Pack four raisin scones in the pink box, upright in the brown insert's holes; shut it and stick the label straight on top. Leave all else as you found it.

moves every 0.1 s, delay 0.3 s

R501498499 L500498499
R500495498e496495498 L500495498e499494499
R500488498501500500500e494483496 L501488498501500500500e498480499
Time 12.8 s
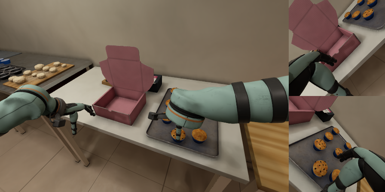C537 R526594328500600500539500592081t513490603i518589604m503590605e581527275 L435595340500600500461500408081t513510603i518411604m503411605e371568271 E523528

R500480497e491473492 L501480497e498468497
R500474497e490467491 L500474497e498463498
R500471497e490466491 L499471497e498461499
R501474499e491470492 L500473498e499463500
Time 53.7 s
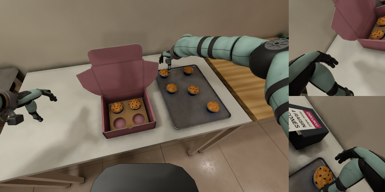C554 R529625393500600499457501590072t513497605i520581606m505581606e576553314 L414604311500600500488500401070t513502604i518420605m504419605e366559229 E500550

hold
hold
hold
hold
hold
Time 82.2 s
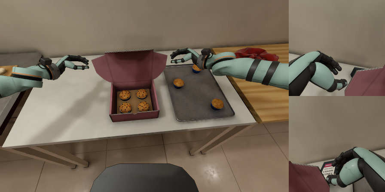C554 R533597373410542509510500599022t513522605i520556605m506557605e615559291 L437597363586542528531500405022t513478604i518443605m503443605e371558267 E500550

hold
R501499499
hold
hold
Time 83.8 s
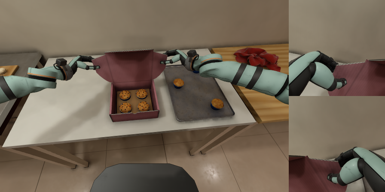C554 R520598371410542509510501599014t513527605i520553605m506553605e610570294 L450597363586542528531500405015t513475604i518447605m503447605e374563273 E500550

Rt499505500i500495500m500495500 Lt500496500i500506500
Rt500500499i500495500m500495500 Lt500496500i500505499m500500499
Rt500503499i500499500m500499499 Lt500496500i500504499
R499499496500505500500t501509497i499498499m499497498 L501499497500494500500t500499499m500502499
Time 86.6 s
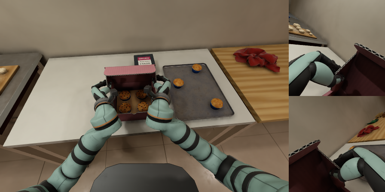C554 R511605348452531582586499551001t514536604i521549606m506549607e569625266 L463605342530530590595500468001t513467604i520452607m504453606e428629249 E500550

R498519493m499487493e501504482 L503518493
R499517495e501503484 L501516496
R501515497e504502487 L499514496e497499489
R501510499t502511496i497488495m497487493e504501493 L500509498e500500491
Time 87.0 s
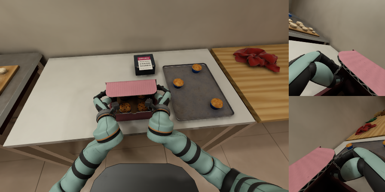C554 R512614342451530582586499551001t513535604i521549606m506549607e570628257 L464613336531530590595500468001t512467603i517452607m503454606e429630238 E500550

R501504500
hold
Rt501513496i498491497m498490495
Rt501511496i498492497m499492496
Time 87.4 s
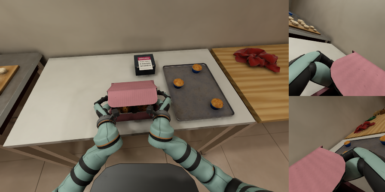C554 R513619340451530582586500551002t513533604i521548606m507548606e570629251 L463619334531530590594500467001t513468604i517455606m503455605e428630234 E500550

Rt500505499i499497499m500497499 L502501501499499500500
Rt500499500i499500500m501500500 L502501501499495500500
Ri500501500m500501500 L503501501499493500500
R500501500t500499500i500501500m500502500 L503501501499493500500
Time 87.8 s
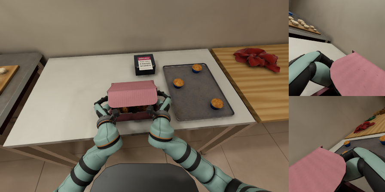C554 R513619340451530582586500551002t514533604i521548606m506547605e570629251 L463619334531530590595500468000t514468604i517455606m503456605e428630233 E500550

R501501494500493500500t500499500i500502500m500503500e513499494 L503501500500493500500
R504502487500487500500t500496500i500504500m500505500e525498486 L503500500500493500500
R508502486499480499500t499494500i499504499m500505500e538493485 L503499500500496500500t500488496i500510496m501502499
R510501489499473499500t499495499m499503500e549486491 L502499500500499500500
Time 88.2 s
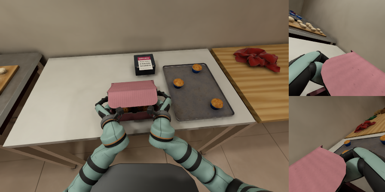C554 R513620339449531580584500554007t514530605i521550606m506549605e571629250 L463619334520531593598500479000t513468604i517457605m503457604e435631233 E500550

R510498493498470497500t499496499i500501500e560475508
R509495497498470494500t499498499m499501500e565462529
R508490501497472489500t500495500i500505500m500506500e561450545
R507486504495475483500t500490501i500511500m500512500e550440554
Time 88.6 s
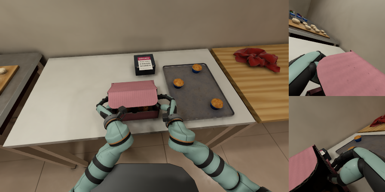C554 R515621333426533559562500578017t513524604i520554605m506553605e586626245 L463619334515531594599500485000t513468604i518456606m504456604e440631233 E500550

R505483507495479479500t500485501i500516500m500516500e536434557
R503481509496481477500t500483500i500518500m500517500
R502480510496482474500t500482500i500518500m500518500
R501480510496484473500t500482499i500518499m500518500
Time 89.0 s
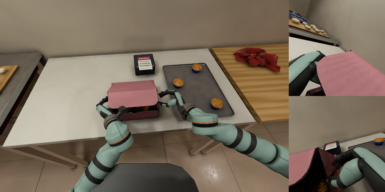C554 R518618333418552525527496596032t513517605i520561606m505562606e611606262 L463619334515531594599500485000t513468604i518456606m504456604e439631233 E500550

R501480510496485474500t500486498i500513498m500514499
R500480509496485474500
R498481508496485475500
R495482507496485476500
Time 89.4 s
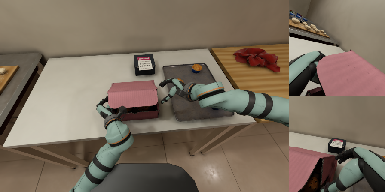C554 R520611337440580503500497600077t512495605i520585606m505584606e616578284 L463619334515531594599500485000t513468604i518456606m504456604e440631233 E500550

R491483505497486477500
R488484503497487479500i500504499
R479485500497489481500
R468485497498490483500
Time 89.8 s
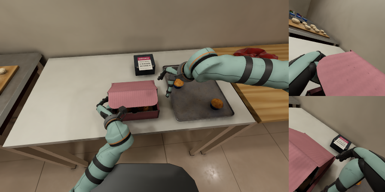C554 R520604340475596488477506597081t512490603i520585606m505589605e608559298 L463619334515531594599500485000t513468604i518456606m504456604e440631232 E500550

R458489493499493489500
R453494488
R458496487500500499500
R467497490
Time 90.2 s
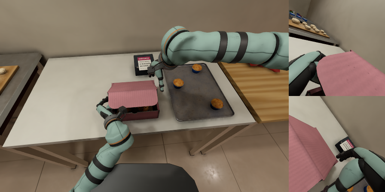C554 R510598340505598483465518592081t512490603i520588605m505589605e592548309 L463619334515531594599500485000t513468604i518456606m504456604e440631232 E500550

R481498494
R494498497
hold
hold
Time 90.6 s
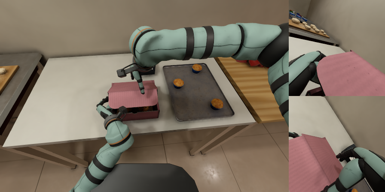C554 R493597335507598482464519591081t513490603i520588605m505589605e574544315 L464619334515531594599500485000t513468604i518457606m504456604e440631232 E500550

hold
hold
hold
hold
hold
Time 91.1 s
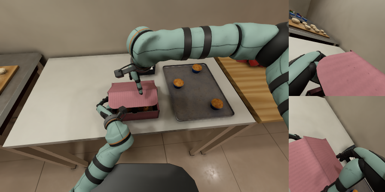C554 R493597335507598482464519592081t512490603i520588605m505589605e573544315 L463619334515531594599500484000t513468604i518457606m504456604e440631232 E500550

hold
R500500499 Lt501489496i499509496m500503498
R501507497 Lt500495498i499504498m500502499
R503513495500501500500 Lt500501500i499500500m500499500
R504516495 Li500499500
R503515495 L500499499500501500500t500501500i500498500m500498500
R502509496499500500500 L500500495500508500500t500502500i500498500m500497500
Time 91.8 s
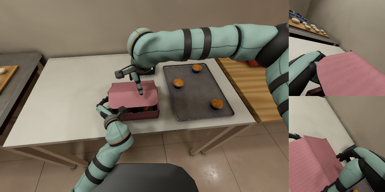C554 R493599335507598482464519592081t512490603i520589605m505589605e573545315 L463619334515531594599500484000t513468604i518456605m504457604e440631232 E500550

L498501491500516500500t500503500i500497500m500496500
L495502488500523500500t500505500i500491499m500493500e453493484
L494501488499527501500t500503500i500493499e451488479
L493500489499530501500t499502500i500495500m500496501e447482483
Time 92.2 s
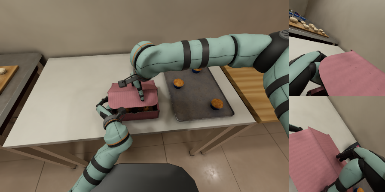C554 R494605333507598482465519592081t512490603i520589605m505589605e574549315 L463620333520531593598500479004t513470604i518454606m504454604e436631231 E500550

L491498491499531501500t499502500i500497500m499496501
L490498496500531504500t499508500i500493500m499492501
L490497503501530508500
L489497510503528512500t500505500m500495500e437446539
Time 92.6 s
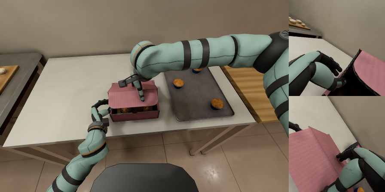C554 R494605333507598481465520592081t513490603i520589605m505589605e574549315 L463621328554533578582500443015t513475604i518446605m504448605e415625224 E500550

L488495516505526516500e450444544
L488495521507524519500e464446545
L489494523508522520500e475448545
L490493523508521521500
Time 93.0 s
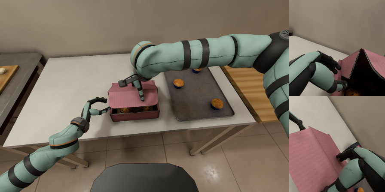C554 R494605333507598481465520592081t512490603i520589605m505589605e574549315 L459621328578540548548509413029t512482604i518440605m503440606e385606234 E500550

L490493523509521521500
L491494522509521521500
L491494521509521521500
L492494522509521521500
